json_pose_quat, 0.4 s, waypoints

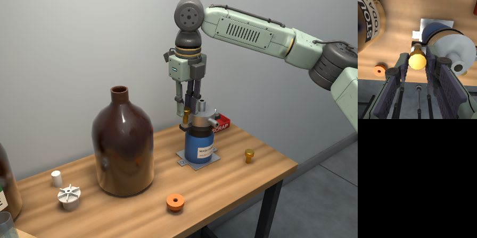R 729 225 191, -1 0 -100, 36 -93 0, 26. Base. Camera 50 493 584, 81 -30 -51, -33 -94 3
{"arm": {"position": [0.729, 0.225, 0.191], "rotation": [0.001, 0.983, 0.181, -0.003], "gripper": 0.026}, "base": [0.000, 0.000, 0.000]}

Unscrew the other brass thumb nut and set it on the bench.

{"arm": {"position": [0.730, 0.224, 0.192], "rotation": [0.000, 0.891, 0.454, 0.001], "gripper": 0.000}}
